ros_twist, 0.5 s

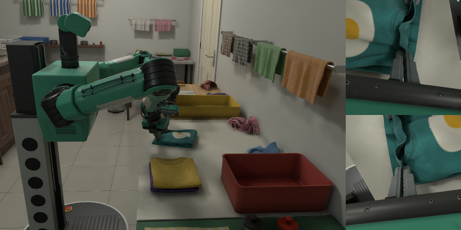R 433 8 33, 17 44 -88, 93 -36 0, 3. L 473 111 36, -16 -44 -88, -93 37 -1, 3. Base. Camera 372 -1257 610, 9 93 -34, 100 -9 3

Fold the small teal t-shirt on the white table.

right_twist: {linear: {x: 0.007, y: -0.006, z: 0.040}, angular: {x: -0.08, y: -0.23, z: 0.00}}
right_gripper: {position: 0.003}
left_twist: {linear: {x: 0.015, y: 0.016, z: 0.039}, angular: {x: -0.08, y: -0.22, z: 0.02}}
left_gripper: {position: 0.004}
cmd_vel: {linear: {x: 0.000, y: 0.000}, angular: {z: 0.000}}
